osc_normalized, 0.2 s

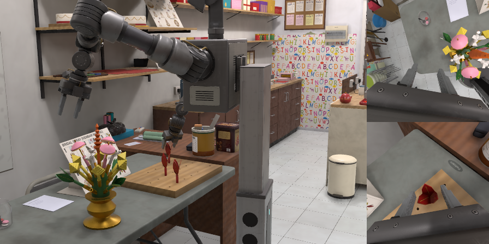R 512 -614 142, 44 -40 -80, -67 -74 0, 63. L 534 341 498, 29 17 -94, -57 -76 -31, 51. Base. Camera -422 1710 769, 33 -92 -19, -94 -34 -2

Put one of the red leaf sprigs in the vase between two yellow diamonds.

[0.004, 0.004, -0.002, -0.013, 0.004, 0.000, 0.58, 0.000, 0.000, 0.000, 0.000, 0.000, 0.000, 0.08, 0.000, 0.000, 0.000]
